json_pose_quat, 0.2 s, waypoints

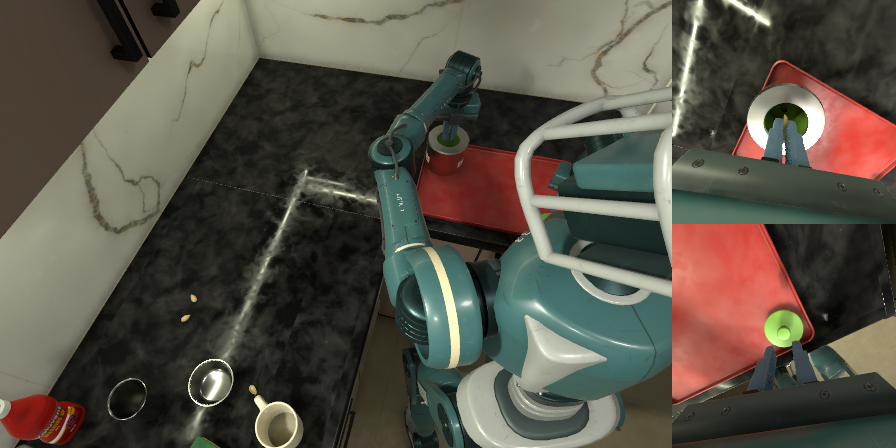R 316 -195 91, 0 0 -100, -65 -76 0, 24. L 580 6 116, 1 -1 -100, -18 -98 1, 6. Base. Camera -166 356 927, 54 -2 -84, -14 -99 -7
{"right": {"position": [0.316, -0.195, 0.091], "rotation": [0.001, -0.937, 0.349, -0.001], "gripper": 0.024}, "left": {"position": [0.580, 0.006, 0.116], "rotation": [0.004, 0.996, -0.089, 0.005], "gripper": 0.006}, "base": [0.000, 0.000, 0.000]}

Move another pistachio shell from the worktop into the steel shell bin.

{"left": {"position": [0.581, 0.006, 0.081], "gripper": 0.007}}
